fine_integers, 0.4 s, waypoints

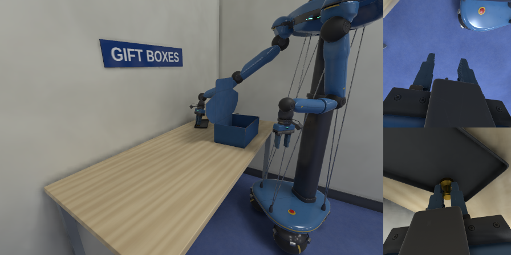R 658 -391 30, 22 9 -97, -40 92 0, 17. L 305 248 60, 0 0 -100, -100 -3 0, 44. Base. Camera 898 1068 471, -12 -94 -31, -99 14 -4
65768,-39086,3007,-5950,28452,657,1680,30457,24795,6028,22539,-21839,-23,4405,0,0,0

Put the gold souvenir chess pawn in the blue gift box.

65679,-39107,10512,-5950,28457,673,972,30429,24812,13597,22538,-21838,-21,4405,4,0,2
